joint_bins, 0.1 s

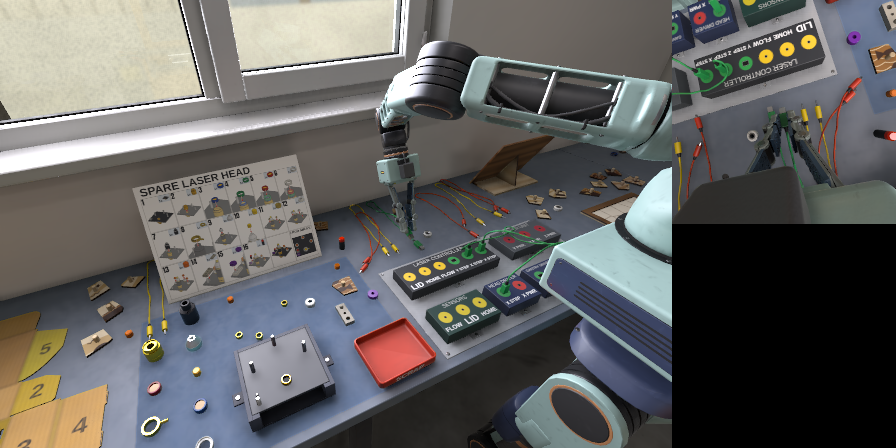R joints -45 80 -59 78 62 86 159, 483 133 68, -42 1 -91, 3 100 0, 13. Torso joints 452. Base. Camera -118 592 587, 76 -32 -57, -41 -91 -4

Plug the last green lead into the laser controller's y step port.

118 118 120 146 131 118 121 0 128 128 128 128
